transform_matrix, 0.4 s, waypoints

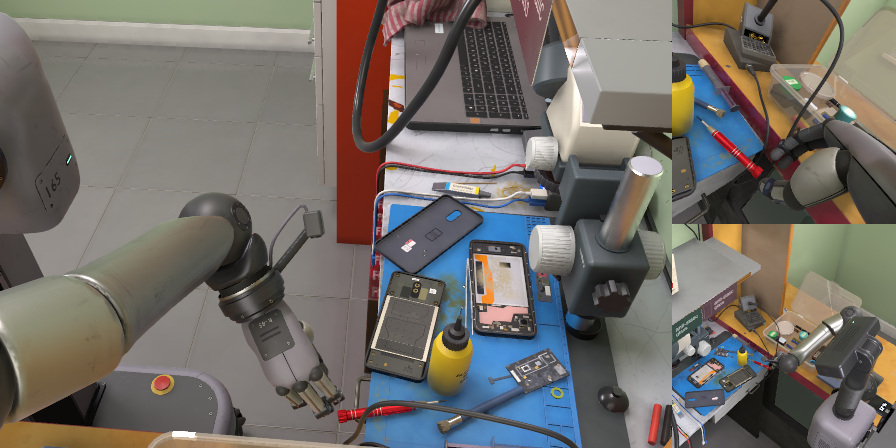R 444 -174 67, 35 15 -93, 38 -93 0, 20, tips 13 23 104, 20 56 105, 5 56 105, -8 34 56. Camera 487 -531 654, -6 71 -70, 100 9 0
matrix: 0.858 0.379 0.347 0.444 0.350 -0.925 0.145 -0.174 0.376 -0.003 -0.926 0.067; gripper: 0.020; thumb: 0.013 0.023 0.104; index: 0.020 0.056 0.105; middle: 0.005 0.056 0.105; ring: -0.008 0.034 0.056

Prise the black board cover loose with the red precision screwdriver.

matrix: 0.925 0.303 0.229 0.461 0.309 -0.951 0.012 -0.176 0.221 0.060 -0.973 0.057; middle: 0.005 0.056 0.106
